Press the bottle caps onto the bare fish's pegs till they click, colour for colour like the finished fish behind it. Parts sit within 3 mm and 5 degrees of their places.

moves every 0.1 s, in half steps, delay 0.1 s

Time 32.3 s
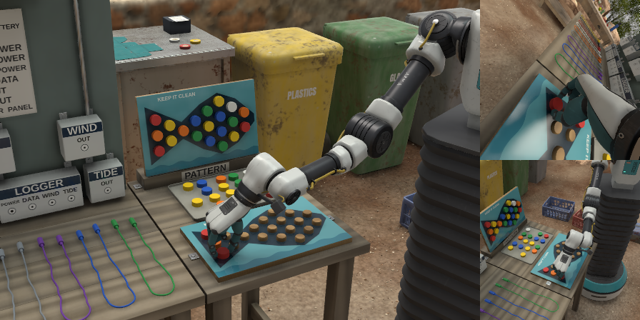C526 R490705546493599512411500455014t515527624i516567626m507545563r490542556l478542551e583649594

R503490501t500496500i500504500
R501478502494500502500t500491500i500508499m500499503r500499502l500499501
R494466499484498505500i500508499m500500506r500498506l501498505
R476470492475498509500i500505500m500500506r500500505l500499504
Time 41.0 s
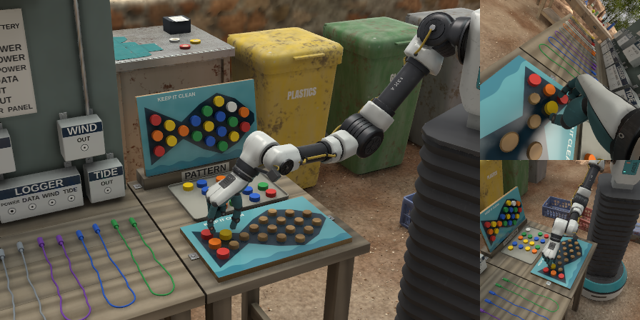C526 R489701566494600497411493455027t515517625i515576626m507543567r490542559l478540554e583660618

R489522490m499500505r500500504l500500503
R502534499m500500504r500500502l500500502
R506542501r500500502l500500502
R507544503
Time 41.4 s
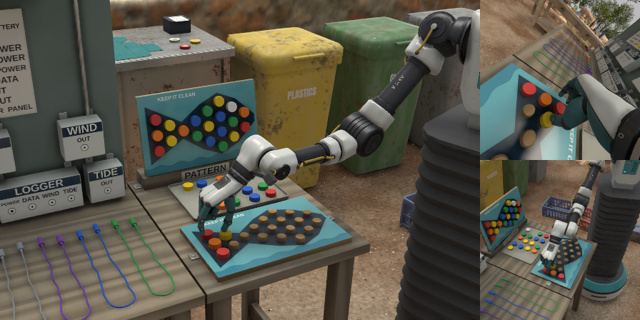C526 R484701563487599493412485455027t514518624i515577626m506543573r490541564l478540558e582658615

hold
Rr500500501
Rt501497501
Rt501497502
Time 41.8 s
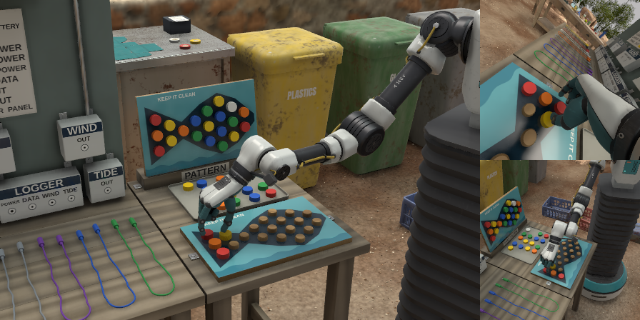C526 R484701564487599493412486455026t514519623i515577626m506544574r490540566l478539559e581658614

R507522503t501497502
R507490503t502496502
R501472513504496502500
R493470533507488507500t501494501
